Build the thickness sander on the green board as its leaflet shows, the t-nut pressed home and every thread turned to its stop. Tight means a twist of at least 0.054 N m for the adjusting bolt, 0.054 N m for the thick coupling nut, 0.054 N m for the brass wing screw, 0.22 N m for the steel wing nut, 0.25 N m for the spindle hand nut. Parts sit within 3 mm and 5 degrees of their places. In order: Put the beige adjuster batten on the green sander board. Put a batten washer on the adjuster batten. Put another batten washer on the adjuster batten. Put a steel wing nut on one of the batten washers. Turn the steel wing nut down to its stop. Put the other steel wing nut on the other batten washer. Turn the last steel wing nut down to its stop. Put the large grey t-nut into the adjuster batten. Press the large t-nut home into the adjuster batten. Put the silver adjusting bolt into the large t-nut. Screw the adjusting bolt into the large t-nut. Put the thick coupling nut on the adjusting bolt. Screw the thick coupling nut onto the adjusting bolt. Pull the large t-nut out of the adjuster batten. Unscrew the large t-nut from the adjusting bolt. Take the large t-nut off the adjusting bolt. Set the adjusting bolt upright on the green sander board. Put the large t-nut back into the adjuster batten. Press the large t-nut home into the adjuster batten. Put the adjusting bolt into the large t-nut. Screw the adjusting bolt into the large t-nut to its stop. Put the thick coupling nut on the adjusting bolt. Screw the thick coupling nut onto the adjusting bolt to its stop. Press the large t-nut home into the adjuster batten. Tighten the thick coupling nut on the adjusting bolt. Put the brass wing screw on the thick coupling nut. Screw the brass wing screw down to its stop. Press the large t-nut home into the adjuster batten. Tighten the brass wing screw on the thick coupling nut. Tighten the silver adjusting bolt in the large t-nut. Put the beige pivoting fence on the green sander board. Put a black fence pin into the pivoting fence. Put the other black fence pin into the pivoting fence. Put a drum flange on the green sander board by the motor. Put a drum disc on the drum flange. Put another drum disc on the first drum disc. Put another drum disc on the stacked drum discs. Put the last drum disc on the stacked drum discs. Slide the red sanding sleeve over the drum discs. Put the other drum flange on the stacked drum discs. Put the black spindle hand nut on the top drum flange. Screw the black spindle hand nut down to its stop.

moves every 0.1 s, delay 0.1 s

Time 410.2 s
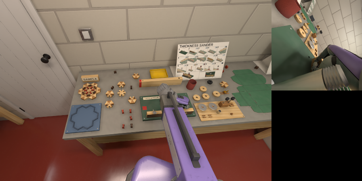C552 R580695359524589462597475503000t515534621i516564623m507533572r492529566l483531558e539651349

R508498499497501542500t500493500i500506500m500500502r500500502l500500502
R508500499497500542500t500489500i499510500m500501508r499501506
R507499499498500533500t500491501i498512500m500500507r499501507l500501508
R504499499499500517500t500495501i498511500m500501507r499502508
Ri498510500m500501505r500501506l500501507
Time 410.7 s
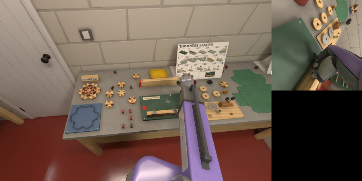C552 R581694359467584457593537503014t515523622i516572623m507533579r492530572l483531563e566636352

Ri498509499m500501505r500501503l500501502
Ri498507500m499502505r500501502l500501502
R502499498500500502500t500504500i498502500l500501504
R504499498500500508500t500507500i499495501
R505500498499501513500t500510500i499491500m500501501
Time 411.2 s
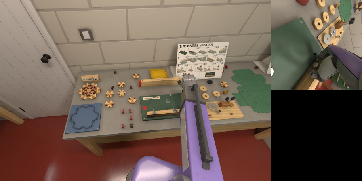C552 R581694359464583457591541503017t515524622i516577623m506535586r491532578l482532569e568636352

R504500498499501511500t500504500i500488500l500500501
Rt500504500
Rt500503500i500493499
R500501498500500500500i500495499
Rt500502499
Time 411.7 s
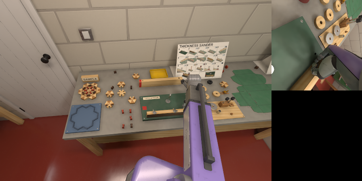C552 R582694359455578457586551502003t515533622i516565623m506536587r492531577l482532570e575635353

Rt500506497i500493499m500499497r500500498l501500499
Rt501511496i501488498m500498496r500499496l501499496
R500500498501501496500t501511495i501488497m500498496r500499496l502499496
R497499498502501480500t501513496i502486497m500498496r500499496l502499496
R494499497503500464500t502514496m501498496r500499496l502500496
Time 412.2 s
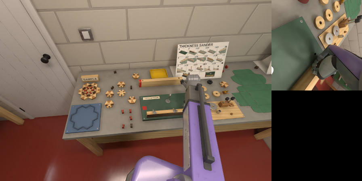C552 R582694359459581457589546502000t515534621i516561622m506534583r492530574l483531566e573635352

R492499498504499455500i502488497m501499496r500499496l501499496
R491500498504500452500t501512496i501491498m500499496r500499496l501499496
R491502498505500451500t501509497i501494499m500499496r500499496l500499496
R493503498504499455500t500507498i500496499m500499496r500499496l500500498
R496503498503499471500t500505499i500498500m500500497r500500497l500501500
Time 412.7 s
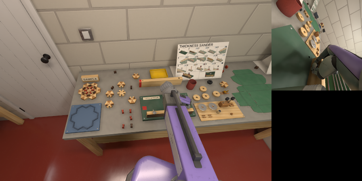C552 R581694359528589463596471503000t515534622i516561622m507532576r492529569l484530560e543647349

R499502499t500504499i500498500m500501500r499501499l500501502
Rt500503500i500498500m500501503r499501501l500501504
Rm500501505r499501503l500501505
Rm500501504l500500502
Rt500501499i500499500m500501500r500500499
Rt500500499i500499500m500499497l500500498
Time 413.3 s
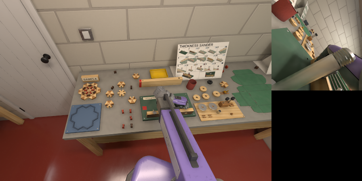C552 R580694359544583465589454503000t515534622i516563622m507534579r491530571l483531563e535656349

R503499499499500511500t500499500i500501500m500499497
R505498499497500526500t500499500
R508497499497501537500t500499500i500501500r500500499
R508497499497501541500t500498500i500502500
R508498499497500542500t500494500i499506501m500500501r500500501l501500501
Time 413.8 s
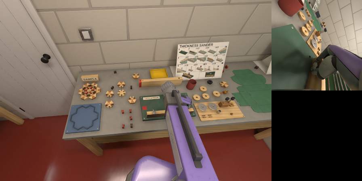C552 R581694359511592461599489503001t515532622i516563622m507533576r492530569l482531561e544646349

R508499499497500542500t499493500i498508501m500501503r500501503l500500502
R506499499498500532500i498508501m500502505l500500505
R504499499499500517500t500499500m500502505r500501503l500500505
Ri498506500m499503505r500501503
Rm499502506r500501503l500501502
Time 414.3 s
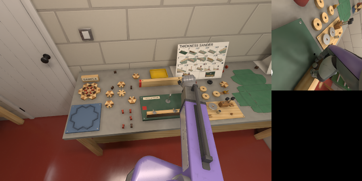C552 R581694359466584458592539503011t515525622i515569623m507535581r492531574l482531565e568635351

Rr500501503l500501502
R501500498500500501500t500503500i499498500r500500503l500501505
R503500498499500508500t500506500i500494500l500501504
R504500498498501514500i501493499
R503500498498501511500t500505500
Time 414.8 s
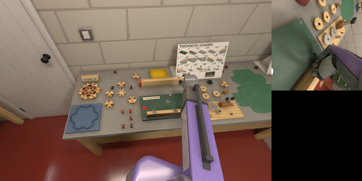C552 R582694359460581458589545503007t515530622i515567623m506536587r492531578l482532570e570635352

R501500498t500502499i500497500
Rt500506498i500495499m500499498r500500498l501500499
R499500498501500496500t501510496i501490498m501498496r500499496l501499496
R496500498502500480500t501511496i501488497m501498496r500499496l502499496
R494499497503500463500t502511496i502489497m500498496r500499496l502499496
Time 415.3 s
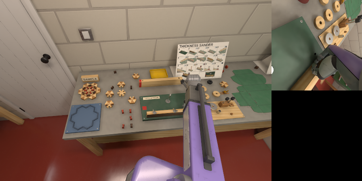C552 R582694359458580457588547502000t515534621i516562622m506535584r492530576l482532567e574635352

R492499498504500454500t502513496i502488497m500498496r500499496l501499496
R491500498505500452500t502512496i502489497m500499496r500499496l501499496
R492502498505500451500m500499496r500499496l501499496
R493503498504499455500m500499496r500499496l501500497
R496503499502499470500t501512496m500499496r500499496l500500497
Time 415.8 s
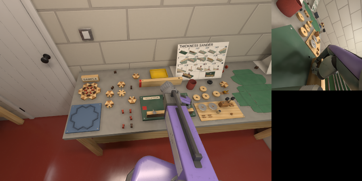C552 R581694359528589463596471503000t515534621i516561622m507533578r492529570l484530561e543646349

Ri501488497m500499496r500499496
Rt501511497m500499496r500500496l500501498
hold
Rt502511497m500500498
Rt501505498i501494499m500501500r500500499
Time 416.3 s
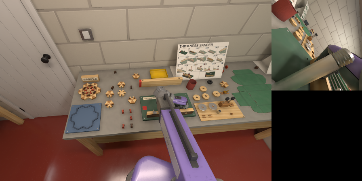C552 R580694359543583464589455503000t515535621i516562622m507531572r492528566l483531557e535655349

Rt500500499i500501500m500500501r500500501l500499501
R503500499499500510500t500499500
R506499499498501526500i500501500
R508497499497501537500t500499500i500501500
R508497499497500541500t500499500i500502500
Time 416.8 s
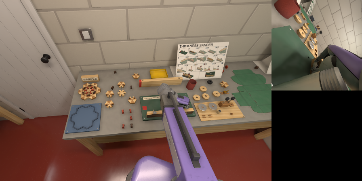C552 R581694359524589462597475503000t515532622i516563622m507532573r492528567l483530558e540650349

R508498499497500542500t500495499i499506500m500500502r500500501l500500502
R508499499497500543500t499494500i498508501m500500505r500500503l500500504
R506499499498500533500t499494500i498508500m500503509l500501507
R504499499499500517500t500497501i498507501m500503508r499502506
Ri498506500m500502505r499502505
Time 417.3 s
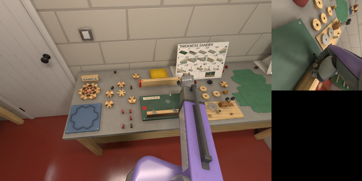C552 R581694359467585458593537503010t515526621i516568623m507533580r492528570l483530563e566636351

Rt500501500m500501503r499502505l500502506
Rt500501500i498505500m500501503
R501500498500501502500t500503500i499499500m500502503r500501503l500501505
R503500498499501508500t500505500i500495499l500501503
R504500498498500513500i501494499
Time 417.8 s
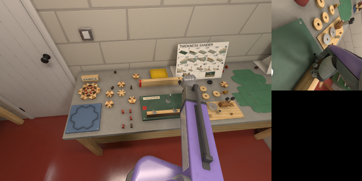C552 R582694359464583458591541503010t515527622i515569623m507536586r491531578l482532569e569635351

R503500498499500511500t500504500
R501500498t500504500i500499500
Ri499502500
R499501498500500496500i499501500
R497500498501500480500
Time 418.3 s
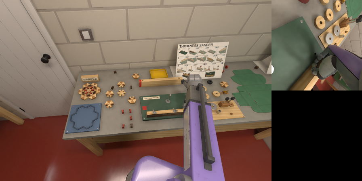C552 R582694359455578457586551502002t515533622i516564622m507536586r492531578l482532570e575635352

R494499497503500463500t500499500i500502501
R492498497504500454500
R492499497505500451500i500501500
R492501498505500451500i500498500
R493501498504500455500t500503499i499499500
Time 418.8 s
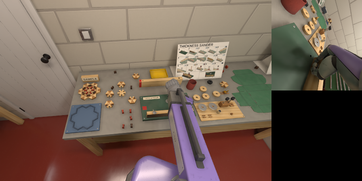C552 R581694359514591462599487503004t515531622i516564623m507536586r492531578l482532570e549642349

R496501499503500471500t500508498i500495499m500499498r500499497l501500499
Rt501513496i501490498m500498496r500499496l501499496
Rt501514495i501488497m500498496r500499496
Rt501512496i501491498m500498496r500499496l502499496
Rt501512496i501490498m500499496l501500497
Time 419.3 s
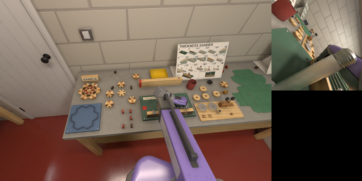C552 R581694359543583465589454502000t515534621i516561622m507534583r492530575l483531567e535656348

Rt501506498i501495499m500500499r500500499l500500499
Rt501500500i501500500m500501502r500501502l499500502
R502498499499500511500t500499500i500501500
R505498499497500526500i500501500r500500501
R508497499497500537500t500499500i500501500
R508498499497500541500t500498500i500502500
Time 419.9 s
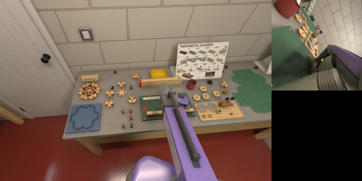C552 R581694359524589462597475503001t516532622i516563622m507535583r492531575l482531567e540650349

R508498499497500542500t500495500i499506501m500500501l500501501
R508499500497500542500t499494500i498507501m500501502r500501501l500501502
R506499500498500532500i498507500m500501503r499501502l500501502
R504499499499500516500t500498500i498506500l500501502
Rm500501502
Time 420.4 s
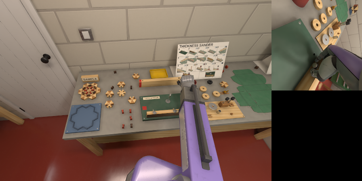C552 R582694359467585458593537503011t515526622i515569623m507535585r491531577l482532568e566636351

Rt500501500r500500501l500500502
hold
R501500498499501502500t500502500i500498500
R502501498499501509500t500505500i500494499
R502502498498501514500
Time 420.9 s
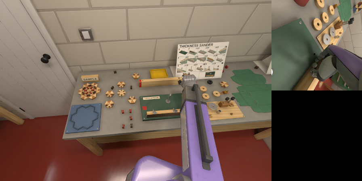C552 R582694359464583458591541503010t515527622i515569623m507536586r491531578l482532570e569635351

R502502498499500510500t500504500
R501501498499500504500t500504500i500499500
Ri500501500
R499501498500500496500i499500500
R497500498502500480500i500499500
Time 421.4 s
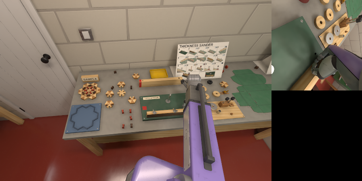C552 R582694359455578457586550502002t515533622i516564622m507536586r492530577l481532570e575635353

R494500497503500464500t500499500i499500500
R492499497504500454500i500499500
R492499498504500451500t500505499r500500499
R492500498504500450500t501511497i501494499m500499497r500499497l501500498
R493501498504500455500t501516495i501489498m500498496r500499496l502499496
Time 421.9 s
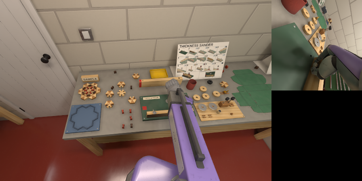C552 R581694359513591461599487503002t515532622i516563622m507536586r491531578l481532570e549642349

R495501498503499471500m500498496r500499496
R498500499501499488500t501516495i502487497m500498496r500499496l502500496
Rt501513496i501490498m500498496r500499496l502500496
Rt501511497i501493499m500499496r500499496l501499496
Rt500503499i500501500m500499496l501500497
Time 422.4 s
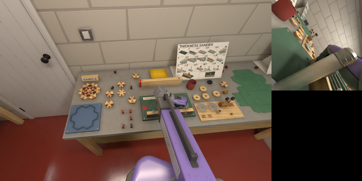C552 R580694359543583464589455503000t515534622i516563622m507533580r492530573l484531563e535656349

R501500499t500501500m500500499r500500499l500500499
Rt500500499i500499500m500500502r500501502l500501502
R503499499499501510500t500499500i500499500m500501503
R505498499498501526500
R507497499497501537500t500499500i500501500l500500501
R508497499497500541500t500498500
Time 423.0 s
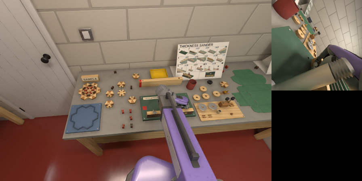C552 R581695359530588462595469503001t515532623i516564623m507533580r492530573l483531563e540651349

R508499499497500542500t500494500i499506501m500500501l500500501
R508500499497500543500i499508501m500501504r500500502l500500502
R506499499498500532500i498508500m500502505r500501503
R504498499499500517500i498506500l499501504
Ri498505500m500502503r500501502l499501505
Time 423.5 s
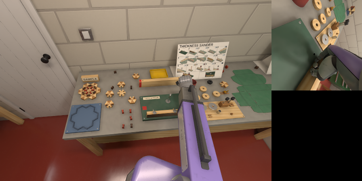C552 R581694359470585458594535503010t516527623i516569623m507534584r492530575l483531565e566636351

hold
Rt499500499
R501500498500501501500t499504500i499497500r500500501l500500502
R502500498499501508500t499506499i500493499
R503501498499501513500t500505500
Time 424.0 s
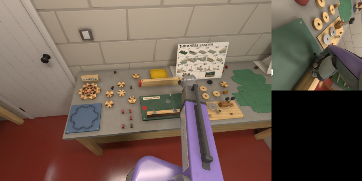C552 R581694359464583458591541503010t515528622i515570623m507536586r492531578l482532570e569635352

R503501498499500511500t500504500i500494499
Ri500498500
Ri500502500
R500501498500501496500t501505498i501497500m500499498r499501499l501500498
R497500498501500480500t501510496i501491498m500498496r499499496l502499496
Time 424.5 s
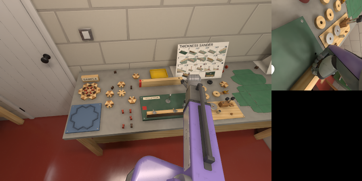C552 R582694359455578457586551502003t515533622i516565622m507536586r492530577l482532571e575635353

R494499497503500463500t501512495i501490498m500498496
R492499497504500454500t502514495i501490498m500498496r500499496l502500496
R492500498505500451500m500498496r500499496l502500496
R493501498504499451500m500499496r500499496l501500496
R493501498504499455500m500499496r500499496l501499496
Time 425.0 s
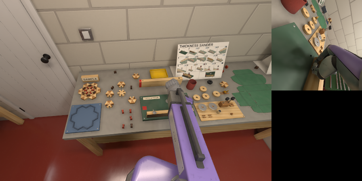C552 R581694359513591461599487503000t515534621i516562622m507533580r492529572l483531564e549642350

R496501499503499471500t501511496i501493498m500499496r500499496l501500496
Rt501509497i501494499m500499496r500499496
R500500499500500497500t500506498i500496499m500499496r500499496l501500497
Rt501509497i500494499m500499496r500500497l500500498
Rm500500497
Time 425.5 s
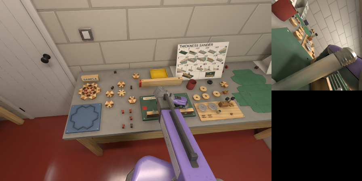C552 R580694359544583464589454503000t515534621i516563622m507532574r492528567l483530558e535656349

Rt501504499i501497500m500500499r500500499
R501499498500500501500t501500500i501500500m500500502r500500501l500500501
R503499499499500511500t500499500i500501500
R505498499498501526500t500499500
R507497499497501537500t499499500i499501500
R508498499497500541500t500498500i500502500
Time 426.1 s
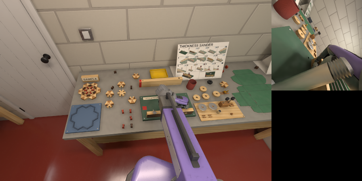C552 R581695359530588462595469503000t515533621i516564623m507532574r492528567l483530558e540650349

R508499499497500542500t500494500i499506501m500501502r500500502l501500502
R508500499497501542500t500494500i499507500m500500505r500502505l500501506
R506499499498501532500i498507500m500503509r500501505l500500505
R504499499499500516500m500501504l499501508
Rm500501503r499501503
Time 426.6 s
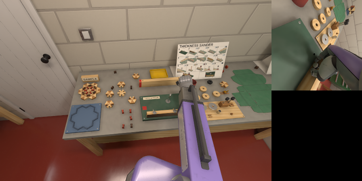C552 R581694359469585458594535502008t515527622i516568623m507533580r492529572l483531563e566636351

Ri498504500m499502505r499501503l500501505
Rr499501503
Rm500501503r500501502l500501502
Rm500501501r500501502l500501502
R501499497500500502500t500501501i500498500r500501501
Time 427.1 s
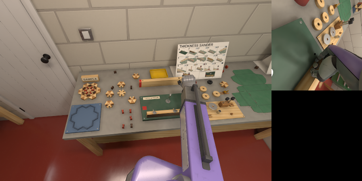C552 R581694359466584458592539503011t515527621i515569623m506535586r491531577l482532569e568636352

R503500497499500508500t500504500i500494499
R504500497498500513500t500504500
R503500498498501511500t500505500i500494499
Rt500504500i500498500
Rt500503500i499500500
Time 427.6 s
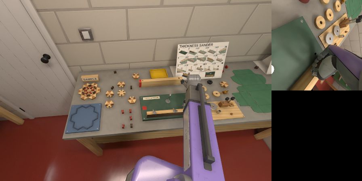C552 R582694359455578457586551502004t515531622i516565622m506536587r492530577l482532570e574635353

R500501498500500495500t500501499i500502500
R497500497502500480500t500505498i500498499m500500498r500500499l501500499
R494499497503500463500t501510496i501493498m500498496r500499496l502499496
R492499497504500454500t501512496i501490498m500498496
R492500497504500451500i501492498m500498496r500499496l502499496
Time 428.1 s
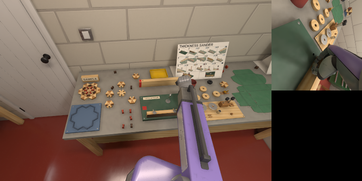C552 R581694359483589459598520503000t515534621i516563622m506535584r492530576l482531567e563636351

R493501498504499451500m500498496r500499496l502500496
R493502498504499454500t501511496i501492498m501499496r500499496l501499496
R496502498503499471500m501499496r500499496l501499496
Rm500499496r500499496l500499496
Rt501510497m500499496r500499496
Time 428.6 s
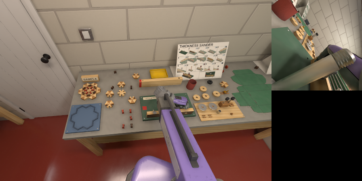C552 R580694359543583464589455503000t515535621i516563622m507533578r492529570l484530561e536655348

Rm500499496r500499496
Rt501510497
Rt500505498i500496499m500500499r500500499
Rt500500499i500501500m500500502r500501501l500500501
R503499499499501510500t500499500
R505498499498501525500i500501500r500500501
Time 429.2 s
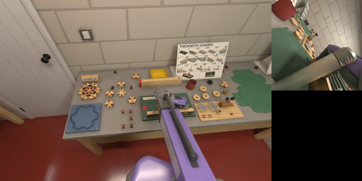C552 R580694359543583464590456503000t515534621i516563622m507532575r492528568l483530559e535656348

R507497499497500537500t500499500i500501500
R508498499497500542500t500499500i500502500
R508499499497500542500t499494500i499507501m500501501r500500501l500500501
R508499499497501542500t499489501i498512501m500502505r500501503l500501505
R506499499497500532500t499488501i498514501m500502506
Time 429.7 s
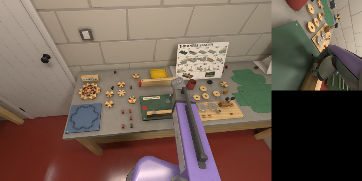C552 R581694359485590459598518503005t515529621i517566622m507532577r492528569l483530560e555639350

R504499499499500517500t500494501i498514500m499502505r499501503l499502508
Ri497513499m499502506r499501503
Rt500501500m500501503r499501503l500501505
Ri497507499m500501503r500501503
R501500498499501501500t500504500i499500500m500501502r500501503l500501503
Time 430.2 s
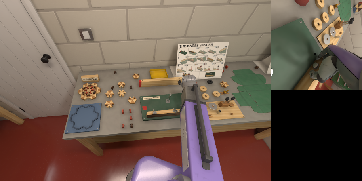C552 R581694359466584458592539503020t515521622i516579623m506535585r491530576l482531568e568635351

R503500497499501508500t500507500i499493500
R503501497498500513500t500510500i500489500
R503501497498500511500t500509500i500487500
Rt500503500i500489500
R500501497500501501500t500503500i500490499
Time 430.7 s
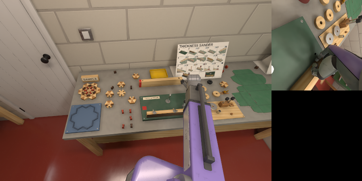C552 R582694359455578457586551503006t515532622i516570623m506536586r492530577l482532570e574635352

R500501498500501500500t500503499i499497499r500501500
Rt501509497i500493499m500499497r500500498l501500498
Rt501513495i501490498m500498496r500499496l502499496
R500501498500500500500i501489498m500498496r500499496
Rt501513496i501490498m500498496r500499496l502500496
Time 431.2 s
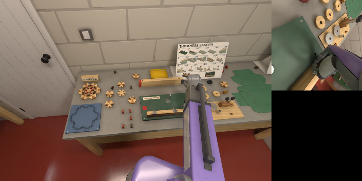C552 R582694359455578457586550502000t515534621i516563622m506535583r492530575l482531567e575635353

Rm500498496r500499496l502500496
R499500498500500495500m500499496r500499496l501499496
R497499497501500480500t501512496i501492498m500499496r500499496l501499496
R494499497503500464500t501509497i501495499m501499496r500499496l500499496
R492499497504500455500t500507498i500498500m501499496r500499496
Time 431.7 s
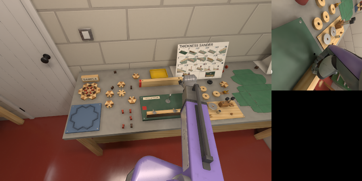C552 R582694359469585458593535503000t515534622i516562622m506533577r492528570l484530561e569635352

R492500497505500451500t500505499i499500500r500500497l500501499
R492502497504500450500t500506498i500498499m500501498r500501499l500501501
R493503498504499454500t500508497i500496499r500501499
R496502498503499471500t501510497i501495499m500501498r500501498l501500500
R499501498501500488500t501512496i501491498m500500498
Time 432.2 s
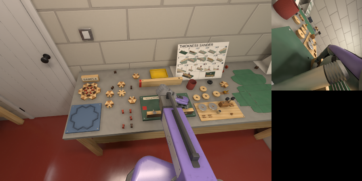C552 R580694359539585464591459503000t515535621i516563622m507533574r492529567l483531559e538652349

Ri501489498m500500497r499500497l501500499
R502500499500500499500r499500497l500500499
Rt501512496r499500497
R501500498t501511496i501492498
Rt501506498i501496499r500500499
Rt500501500i500501500r500500501
